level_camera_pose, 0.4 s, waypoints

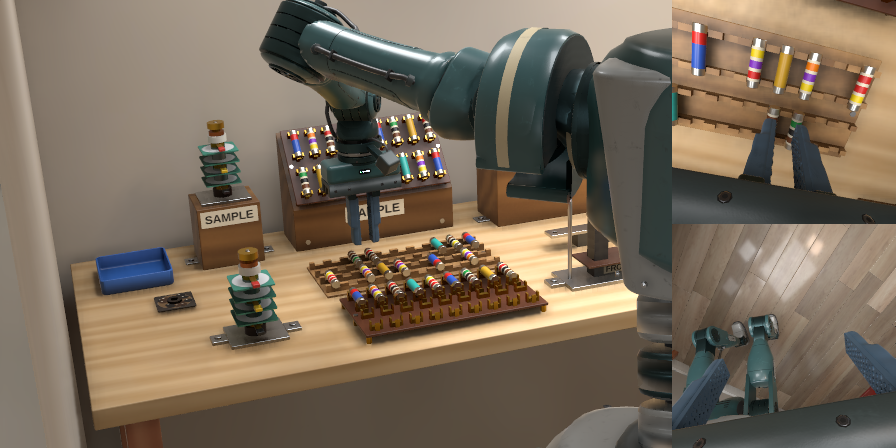R 754 359 1093, 0 100 0, 87 0 -49, 110. L 5 590 1590, 1 100 -1, -96 1 -27, 17. Base. Camera 648, -2 34 94, 100 7 0
R689590523500600500587500451110 L501648648501600499404501473017 B500500500

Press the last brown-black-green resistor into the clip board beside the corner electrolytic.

L497651650501600499404500473017
